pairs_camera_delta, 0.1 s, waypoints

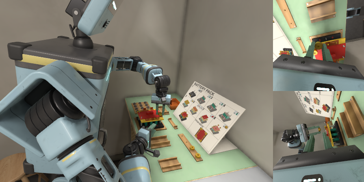R 92 202 789, 54 -34 77, 0 92 40, 28. L 148 137 917, 0 92 40, -97 -9 22, 25. Base. Camera 633, 0 -92 -40

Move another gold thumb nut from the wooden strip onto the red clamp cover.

R: position x=+0 y=+0 z=+0 rotation rx=-0.2 ry=+0.0 rz=+0.1 | L: position x=-77 y=-27 z=+53 rotation rx=+0.0 ry=-19.7 rz=-8.4 grip=-9 | base forward=+0 left=+0 turn_left=+0.0
